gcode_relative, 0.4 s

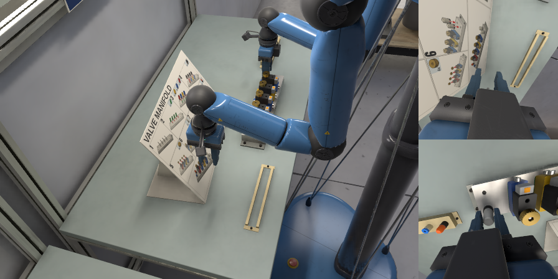R 426 -217 71, 0 0 -100, -26 97 0, 28. L 334 310 140, 1 0 -100, -95 -32 -1, 33. Base. Camera -110 828 953, 44 -52 -73, -82 -56 -9

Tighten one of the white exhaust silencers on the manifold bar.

T1 G91 G1 X0.4 Y-0.2 Z0.2 A0.0 B0.0 C24.4 S27.5
